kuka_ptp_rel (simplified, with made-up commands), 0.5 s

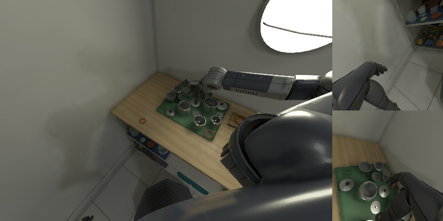R joints 80 95 -104 111 55 -55 66, 463 -371 1003, 0 0 -100, 94 -35 -1, 81, tips 15 -2 124, 24 94 125, 6 94 125, -10 40 66, -21 39 60. L joints -35 -54 21 75 12 9 20, 140 363 633, 0 0 -100, -100 -10 0, 96, tips 15 12 123, 21 -106 124, 4 -106 125, -13 -107 122, -28 -104 102. Torso joints 639. Base. Camera 99 -31 1492, 55 -25 -80, -41 -91 0

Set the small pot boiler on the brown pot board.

R: PTP_REL {A1 -2.31, A2 -4.80, A3 -3.90, A4 -20.57, A5 4.52, A6 9.56, A7 -11.88}
R: GRIP(66.7)
R: SET_thumb({thumb_x 0.1, thumb_y 8.2, thumb_z 1.2})
R: SET_index({index_x 0.0, index_y -3.7, index_z 0.7})
R: SET_middle({middle_x 0.2, middle_y -2.8, middle_z 0.0})
L: PTP_REL {A1 -0.09, A2 0.52, A3 0.02, A4 -0.76, A5 -0.04, A6 0.26, A7 -0.06}
SET_torso({t1 3.1})
